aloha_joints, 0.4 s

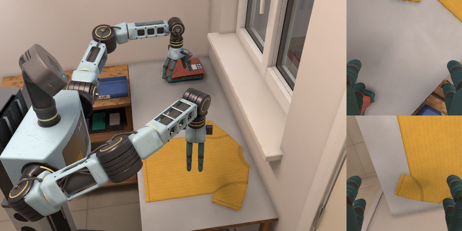R joints 118 -4 -111 60 -54 87 148, 498 56 254, 0 0 -100, 0 100 0, 112, tips 19 -66 131, 19 66 131, -19 66 131, -19 -66 131. L joints -5 108 -1 74 -67 90 -148, 396 591 224, 1 -7 -100, -67 -74 5, 112, tips 19 66 131, 19 -66 131, -19 -66 131, -19 66 131. Torso joints 648. Base. Camera 519 -769 1119, -8 76 -65, 100 8 -3
[-0.093, 1.891, -0.011, 1.286, -1.166, 1.567, -2.585, 1.00, 0.019, 0.066, 0.131, 0.019, -0.066, 0.131, -0.019, -0.066, 0.131, -0.019, 0.066, 0.131, 2.066, -0.068, -1.930, 1.048, -0.950, 1.513, 2.577, 1.00, 0.019, -0.066, 0.131, 0.019, 0.066, 0.131, -0.019, 0.066, 0.131, -0.019, -0.066, 0.131, 0.648, 0.000, 0.000, 0.000]

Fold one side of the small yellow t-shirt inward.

[0.340, 1.695, -0.452, 1.452, -1.209, 1.521, -2.099, 1.00, 0.019, 0.066, 0.131, 0.019, -0.066, 0.131, -0.019, -0.066, 0.131, -0.019, 0.066, 0.131, 2.064, -0.067, -1.932, 1.049, -0.951, 1.511, 2.576, 1.00, 0.019, -0.066, 0.131, 0.019, 0.066, 0.131, -0.019, 0.066, 0.131, -0.019, -0.066, 0.131, 0.649, 0.000, 0.000, 0.000]
